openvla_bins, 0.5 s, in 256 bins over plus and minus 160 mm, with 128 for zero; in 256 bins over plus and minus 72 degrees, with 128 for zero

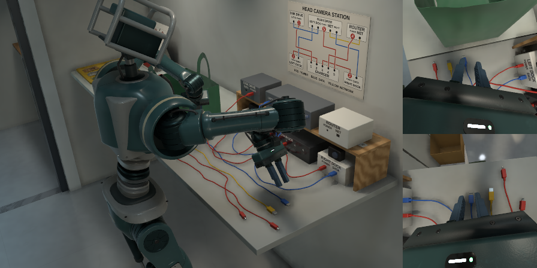R 267 156 1471, 43 90 -3, -77 35 -53, 24. L -23 -100 1899, 3 46 89, 99 -12 3, 24. Base. Camera 933, -9 -88 -46

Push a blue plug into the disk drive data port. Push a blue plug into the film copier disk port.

135 154 142 129 140 135 55 128 179 170 125 95 110 55 128 128 128
